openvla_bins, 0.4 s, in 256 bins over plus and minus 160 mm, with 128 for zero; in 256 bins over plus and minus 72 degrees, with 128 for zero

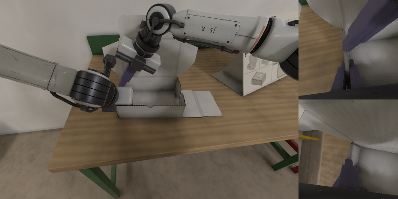R -104 -59 475, -52 51 69, 85 32 41, 0. L -114 2 497, -1 9 100, 100 1 1, 10. Base. Head 0 45. Camera 382, 0 -71 -70

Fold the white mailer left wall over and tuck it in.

128 128 128 128 128 128 0 128 128 128 128 128 128 16 128 128 128 128 128
